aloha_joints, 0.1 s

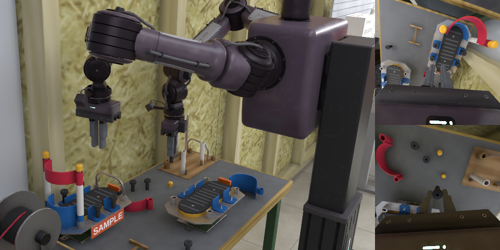R joints 103 14 -128 98 -53 8 -23, 457 -46 143, 0 0 -100, 27 -96 0, 22. L joints 119 56 -121 109 -79 12 -121, 467 295 278, 0 0 -100, 99 17 0, 13. Torso joints 782. Base. Camera -336 1147 760, 49 -80 -34, -84 -54 5
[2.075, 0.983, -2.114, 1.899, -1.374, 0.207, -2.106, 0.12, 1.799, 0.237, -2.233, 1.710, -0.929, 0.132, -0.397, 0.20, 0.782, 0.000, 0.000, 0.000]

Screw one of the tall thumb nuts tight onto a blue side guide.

[2.075, 0.983, -2.114, 1.899, -1.373, 0.206, -2.105, 0.12, 1.855, 0.209, -2.274, 1.833, -0.874, 0.105, -0.701, 0.00, 0.782, 0.000, 0.000, 0.000]
